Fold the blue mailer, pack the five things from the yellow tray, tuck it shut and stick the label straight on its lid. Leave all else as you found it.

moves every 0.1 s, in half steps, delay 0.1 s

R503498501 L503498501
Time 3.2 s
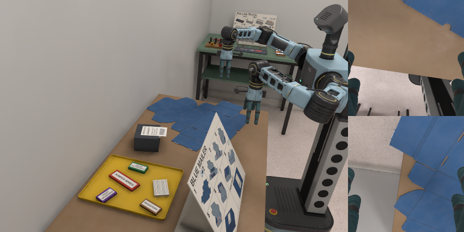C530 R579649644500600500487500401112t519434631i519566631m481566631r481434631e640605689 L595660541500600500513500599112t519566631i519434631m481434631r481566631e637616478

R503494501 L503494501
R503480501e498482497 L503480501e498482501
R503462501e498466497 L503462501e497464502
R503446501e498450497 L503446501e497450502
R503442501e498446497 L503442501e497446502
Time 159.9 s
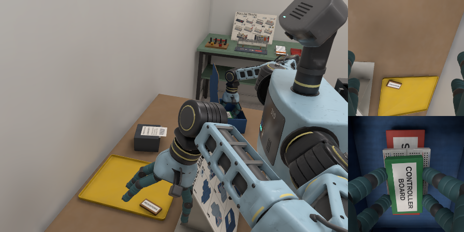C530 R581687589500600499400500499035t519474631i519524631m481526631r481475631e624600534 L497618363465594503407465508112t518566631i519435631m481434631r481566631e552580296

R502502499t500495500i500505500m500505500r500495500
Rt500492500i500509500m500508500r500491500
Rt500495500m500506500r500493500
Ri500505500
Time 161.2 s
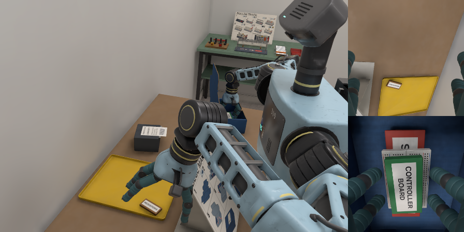C530 R581688589500600500400500499052t519466631i519534631m481534631r481466631e623600534 L497618363465594503407465508112t518566631i519435631m481434631r481566631e552580296

hold
R502480499
R502454499
R506412498
R511376495
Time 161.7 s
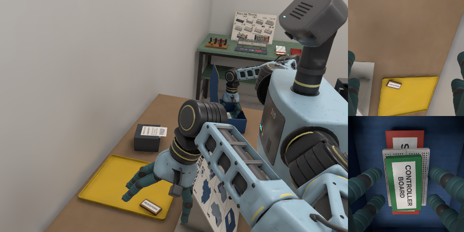C530 R581686589500600500400500499052t519466631i519534631m481534631r481466631e624599534 L497618363465594503407465508112t518566631i519435631m481434631r481566631e552580296

R517356475494500499500e544470469
R521352451487500499500e547470465
R519360422480500499500
R512372400476500499500
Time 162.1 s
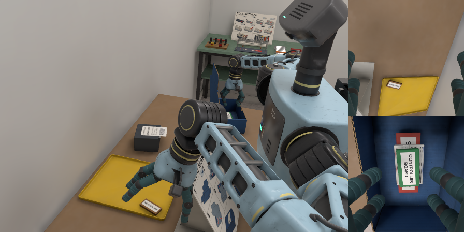C530 R583665586500600498400500499053t519466631i519534631m481534631r481466631e631595529 L497618363465594503407465508112t518566631i519435631m481434631r481566631e552580296

R500388381474498500500
R488400367473500498500
R472412361473500498500
R458420361476500499500e516492480
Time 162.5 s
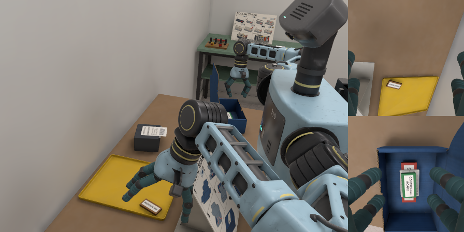C530 R583646569500599486400499499053t519466631i519534631m481534631r481466631e638590523 L497618363465594503407465508112t518566631i519435631m481434631r481566631e552580296

R430436372481498500500e496500505
R402452385t500499500i500501500m500501500r500499500
R375472405494498499500
R359492417500496500500
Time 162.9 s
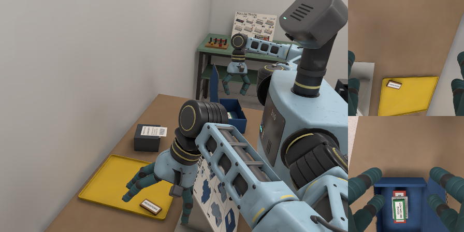C530 R573635548500597478400500498053t519465631i519534631m481534631r481466631e639589522 L497617363465594503407465508112t518566631i519435631m481434631r481566631e552580296

R354510420504490502500
R355524415508484505500
R361534406509478506500e383512570
R369542399510472508500
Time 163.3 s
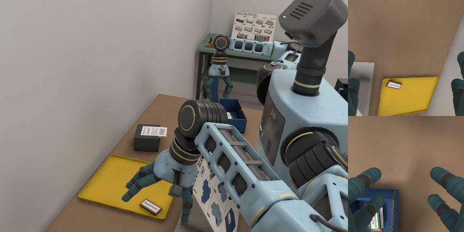C530 R551635535502598479400501494054t519465631i519535631m481535631r481465631e625587533 L497618363465594503407465508112t518566631i519435631m481434631r481566631e552580296

R374548396510468508500
R375550395510466508500
R376552392511466510500
R378552388511466510500
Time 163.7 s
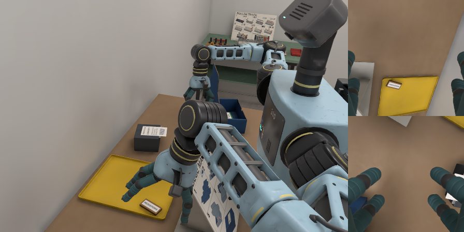C530 R530643520503599486402499478054t519465631i519535631m481535631r481465631e604590543 L497618363465594503407465508112t518566631i519435631m481434631r481566631e552580296

R389550379510464508500
R403546367510464508500
R422542356509464506500
R438538345506464506500e348532452
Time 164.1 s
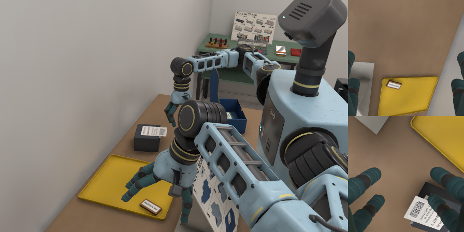C530 R512651502502600492409498460054t519465631i519535631m481535631r481465631e577595544 L497618363465594503407465508112t518566631i519435631m481434631r481566631e552580296

R453534338505464504500
R461532335503464505500
R465530335503464505500
R465532335503466505500
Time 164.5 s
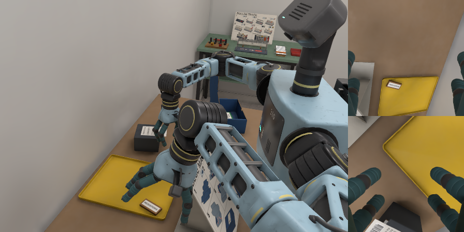C530 R502657478502600496418499442054t519465631i519535631m481535631r481465631e554600536 L497618363465594503407465508112t518566631i519435631m481434631r481566631e552580296

R467530334502466503500e382526383
R467530334502466503500e393518374
R467530334502464503500
R469528341502466503500
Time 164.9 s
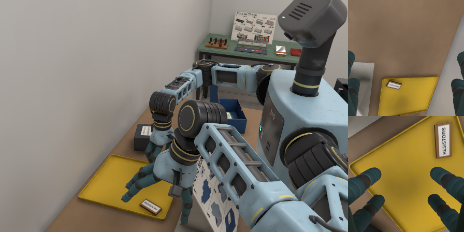C530 R497661455501600498429500430054t519465631i519535631m481535631r481465631e534605519 L497618363465594503407465508112t518566631i519435631m481434631r481566631e552580296

R479520383502474503500
hold
hold
R501502494
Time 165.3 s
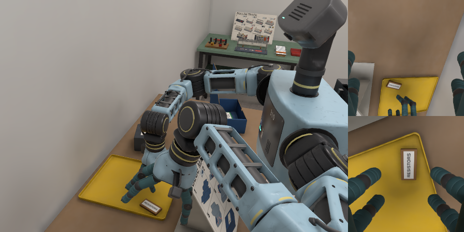C530 R492666432501600501442501419054t519465631i519535631m481535631r481465631e524607501 L497618362465594503407465508112t518566631i519435631m481434631r481566631e552581296

hold
hold
R494534509500502500500t500502500i500497500m500497500r500503500
R486566516t500507500i500489499m500489499r500511499
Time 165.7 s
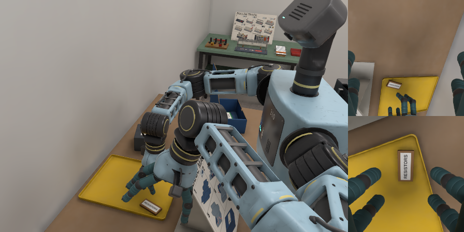C530 R492666431500600500443500418054t519465631i519535631m481535631r481465631e524607500 L497618363465594503407465508112t518566631i519435631m481434631r481566631e553581296

R480594525500504500500t500503500i500495500m500495500r500505500
R478602526t500509499i500487498m500487498r500513498
R484596522t500499500i500503500m500503500r500497500
R489586516499502503500m500504501e507530493
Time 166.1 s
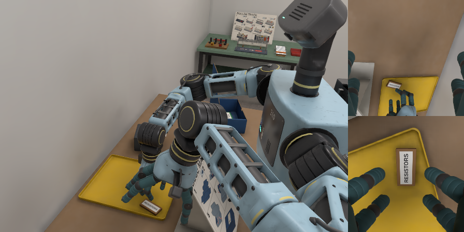C530 R489678433501600500441501419041t519470631i519527631m481528630r481473630e525612500 L497618363465594503407465508112t518566631i519435631m481434631r481566631e553581296

R497574509i500507501r500493501
R499562506
R502546503
R502528503m500501500
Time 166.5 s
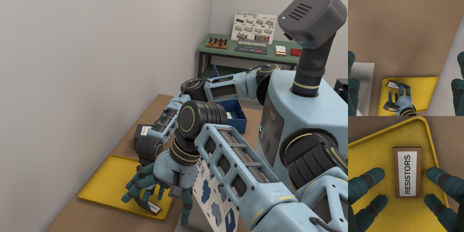C530 R487691435500600500441501419046t519469631i519531631m481531631r481469631e526617498 L497618363465594503407465508112t518566631i519435631m481434631r481566631e553581296

R503518505
R505512504
hold
hold
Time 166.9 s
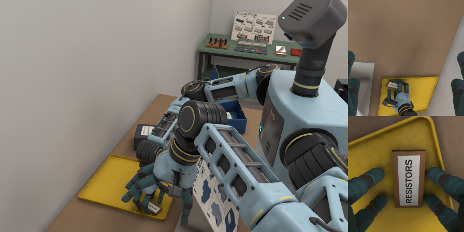C530 R487695436500600500441500419047t519468631i519531631m481531631r481468631e527619498 L497618363465594503407465508112t518566631i519435631m481434631r481566631e553581296

hold
Rt500505500i500495500m500495500r500505500
hold
hold
Rt500505500i500495500m500495500r500505500
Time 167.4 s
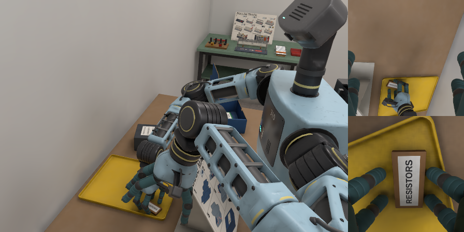C530 R488695436499600500441500419042t519471631i519530631m481530631r481471631e527619498 L497618363465594503407465508112t518566631i519435631m481434631r481566631e552581296

Ri500495500m500495500r500505500
Rt500505500i500495500m500495500r500505500
Rt500504500i500495500m500495500r500505500
R502504503t500499500i500499500m500495500r500505500
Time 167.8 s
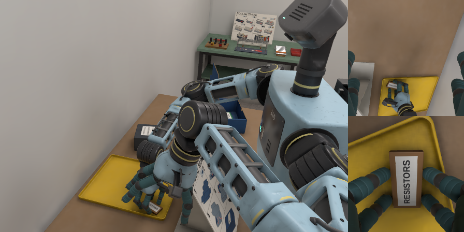C530 R488695435499600500441500419034t519476631i519526631m481526631r481475631e527619498 L497618363465594503407465508112t518566631i519435631m481434631r481566631e552581296

Rt500502499i500495499m500495499r500504499
Rt500508497i500486496m500486496r500512496
Rt500515496i500478493m500478493r500520493
Rt500515495i500477491m500476491r500523491
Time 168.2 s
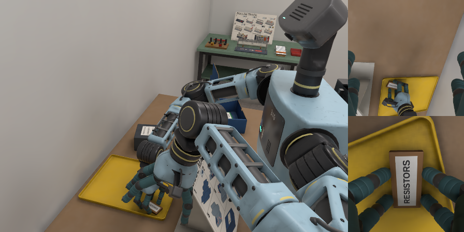C530 R488695435499600500441499419032t519477630i519525631m481525631r481477631e527619498 L497618363465594503407465508112t518566631i519435631m481434631r481566631e552581296

R502500503i500477492m500477492r500522492
R502478503
R502452506
R499414510
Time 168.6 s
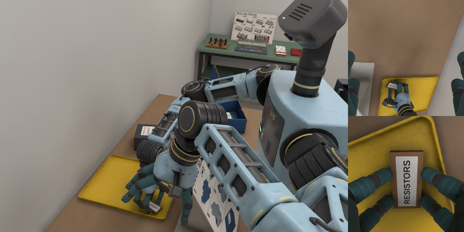C530 R488695436500600500441500419030t519478630i519524631m481524631r481478630e527618498 L497618363465594503407465508112t518566631i519435631m481434631r481566631e552581296

R496392517
R495410515
hold
hold
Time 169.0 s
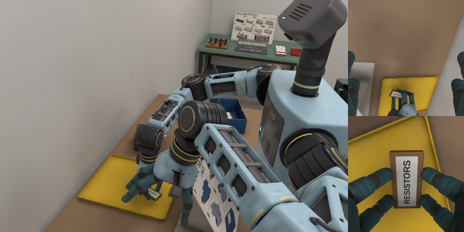C530 R487681437499600500441499419030t519478630i519524631m481524631r481478630e526613502 L497618363465594503407465508112t518566631i519435631m481434631r481566631e553581296

R501492502
hold
hold
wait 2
R502500503
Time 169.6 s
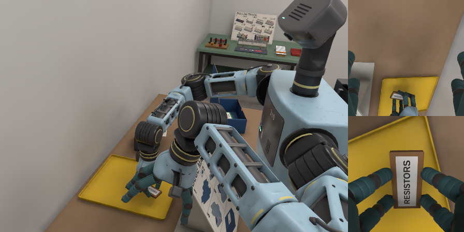C530 R487678438500600500441500419030t519478630i519524631m481524631r481478630e526612502 L497618363465594503407465508112t518566631i519435631m481434631r481566631e553581296

hold
hold
R502498503
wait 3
R517480549497510499500e518484546
R533462595497522499500
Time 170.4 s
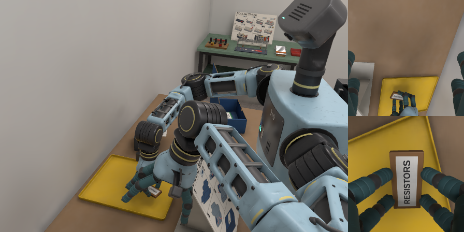C530 R487678438500600500441500420030t519478630i519524631m481524631r481478630e526612503 L497618363465594503407465508112t518566631i519435631m481434631r481566631e553581296

R547446636496530498500
R554440651496534498500
R554436655496534498500
R553436653496534498500
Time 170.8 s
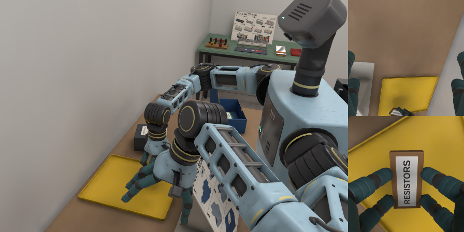C530 R492671455500600498431498428030t519478630i519524631m481524631r481478630e535607519 L497618363465594503407465508112t518566631i519435631m481434631r481566631e553581296

R553436653496534498500
R555438652495536496500e628454584
R559438652495536496500
R566438650495536496500
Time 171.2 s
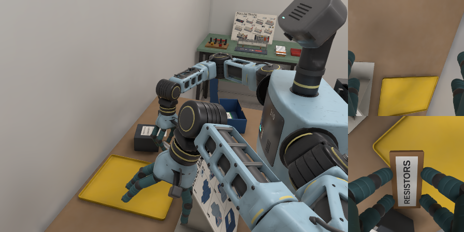C530 R501660482499600495417496444030t519478630i519524631m481524631r481478630e554601536 L497618363465594503407465508112t518566631i519435631m481434631r481566631e553581296

R577438643494536494500
R591438634493536493500
R607440622491536494500
R618442614490534492500
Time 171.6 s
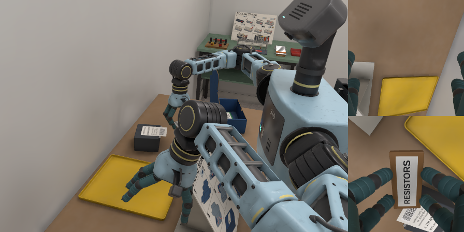C530 R511652502500600491409496460030t519478630i519524631m481524631r481478630e578595545 L497618363465594503407465508112t518566631i519435631m481434631r481566631e553580296

R626444607488534493500e663476481
R629446605488534493500
R630446602487534491500
R633450600487532491500
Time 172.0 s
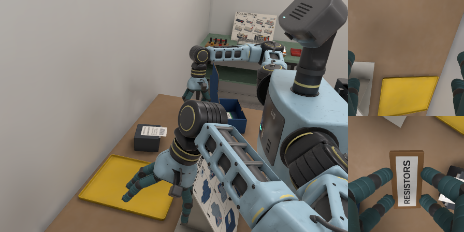C530 R532642522500599485402497480030t519478630i519524631m481524631r481478630e605590543 L497618363465594503407465508112t518566631i519435631m481434631r481566631e552581296

R639456594488528493500
R644464588488524496500e611498429
R653474580490516495500e605504423
R657488575491510497500
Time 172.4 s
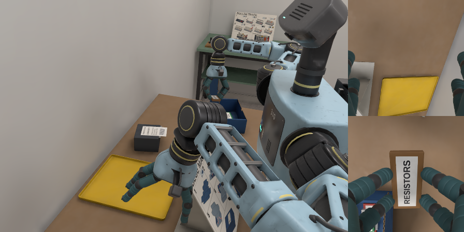C530 R554635537499598478400498496030t519478630i519524631m481524631r481478630e626588533 L497618363465594503407465508112t518566631i519435631m481434631r481566631e552581296

R647508581496504498500
R633528596502502496500
R601548613509500496500
R573566629517500496500e498512504
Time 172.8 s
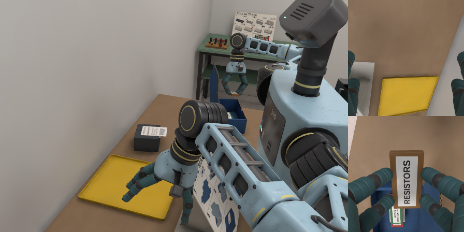C530 R576636551499597476400499499030t519478630i519524631m481524631r481478630e639589522 L497618363465594503407465508112t518566631i519435631m481434631r481566631e552581296

R548580638522500498500
R533588640525500498500
R518598636529500498500
R504608625529500498500
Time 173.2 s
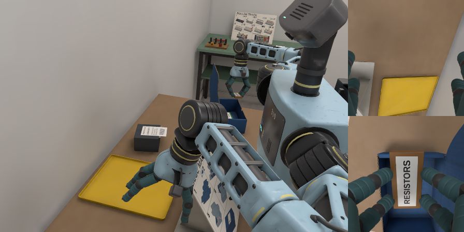C530 R584649572499599485400499499030t519478630i519524631m481524631r481478630e637591524 L497618363465594503407465508112t518566631i519435631m481434631r481566631e552581296

R490622604528500499500
R482634576523500499500
R483630544e461534528
R490616521
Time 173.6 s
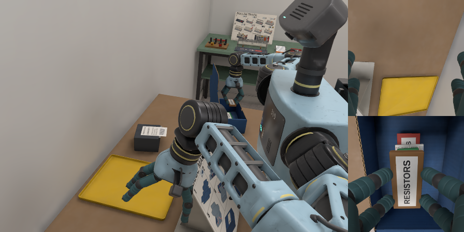C530 R582669589500600497400500499030t519478630i519524631m481524631r481478630e629595531 L497618363465594503407465508112t518566631i519435631m481434631r481566631e552581296

R495592508
R499570503t500510497i500483494m500482494r500516494
R500544500t500503500i500494499m500494499r500506499
R502522499t500499500i500501500m500501500r500499500
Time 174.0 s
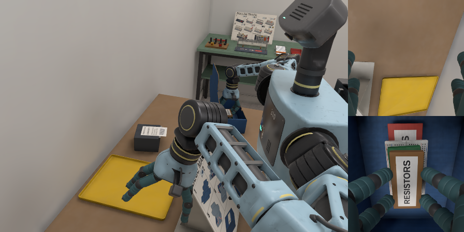C530 R581684591500600499400500499030t519478630i519524631m481524631r481478630e624599534 L497618363465594503407465508112t518566631i519435631m481434631r481566631e552581296

Rt500497500i500503500m500503500r500497500
Rt500495500i500505500m500505500r500495500
Rt500492500i500508500m500508500r500491500
Ri500505500m500505500r500493500
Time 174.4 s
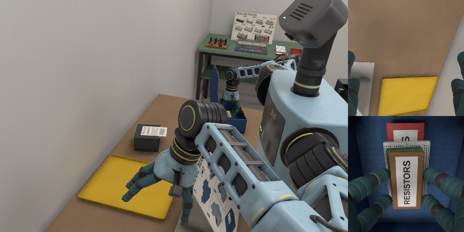C530 R581685591500600500400500499038t519474631i519528631m481528631r481474631e623600535 L497618363465594503407465508112t518566631i519435631m481434631r481566631e552581296

hold
hold
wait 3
R500498496
hold
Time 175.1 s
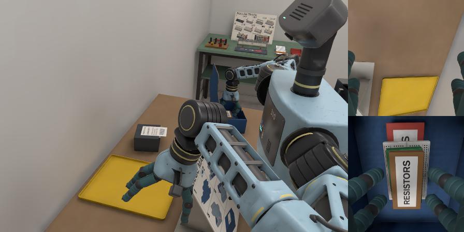C530 R581686591500600500400500499048t519468630i519532631m481532631r481468631e623600535 L497618363465594503407465508112t518566631i519435631m481434631r481566631e552581296

hold
hold
hold
R502480499
R504456500
